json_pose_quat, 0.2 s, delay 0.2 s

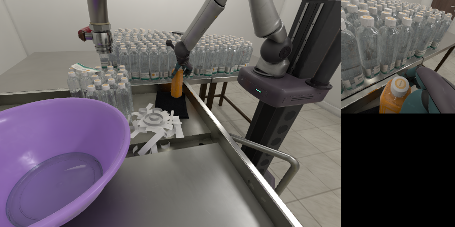R 391 -308 154, 24 -36 -90, -82 -58 1, 88, tips 15 -5 125, 21 98 126, 4 98 126, -12 99 122, -28 98 106. Camera 687 613 530, -23 -79 -57, -97 25 4
{"arm": {"position": [0.391, -0.308, 0.154], "rotation": [0.109, 0.866, -0.447, 0.195], "gripper": 0.088, "thumb": [0.015, -0.005, 0.125], "index": [0.021, 0.098, 0.126], "middle": [0.004, 0.098, 0.126], "ring": [-0.012, 0.099, 0.122], "little": [-0.028, 0.098, 0.106]}}

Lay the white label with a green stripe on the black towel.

{"arm": {"position": [0.390, -0.306, 0.164], "thumb": [0.015, -0.005, 0.124], "index": [0.021, 0.099, 0.126]}}
